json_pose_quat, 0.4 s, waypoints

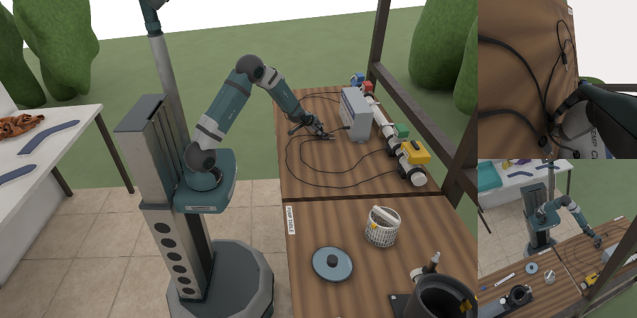R 522 445 14, 63 -5 -78, 8 100 1, 2, tips 15 35 124, 16 60 126, 7 43 72. Base. Camera 367 -790 839, -17 77 -61, 99 13 -11
{"arm": {"position": [0.522, 0.445, 0.014], "rotation": [0.334, 0.040, 0.942, -0.011], "gripper": 0.002, "thumb": [0.015, 0.035, 0.124], "index": [0.016, 0.060, 0.126], "middle": [0.007, 0.043, 0.072]}, "base": [0.000, 0.000, 0.000]}

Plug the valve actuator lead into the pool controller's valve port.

{"arm": {"position": [0.522, 0.446, 0.035], "rotation": [0.333, 0.040, 0.942, -0.013], "gripper": 0.000, "thumb": [0.016, 0.050, 0.119], "index": [0.018, 0.044, 0.120], "middle": [0.007, 0.044, 0.067]}}
